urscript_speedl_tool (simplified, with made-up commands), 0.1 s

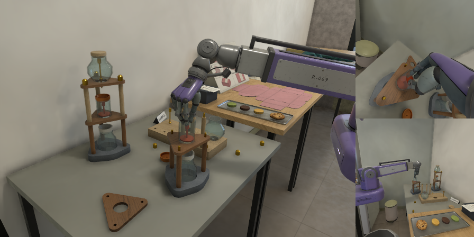R 38 349 796, 0 100 0, -66 0 -75, 11, tips 15 35 121, 23 61 122, 6 59 123, -8 29 68, -18 30 61. Base. Camera 587, 1 40 92, 100 -2 0

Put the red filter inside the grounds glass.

speedl(in_tool([0.000, 0.001, -0.016, 0.00, 0.00, 0.00]), a=5)
rq_move(224)
set_thumb([0.000, 0.000, 0.000])
set_index([0.000, 0.000, 0.000])
set_middle([0.000, 0.000, 0.000])
set_ring([0.000, 0.000, 0.000])
set_little([0.000, 0.000, 0.000])
set_base([0.000, 0.000, 0.00])
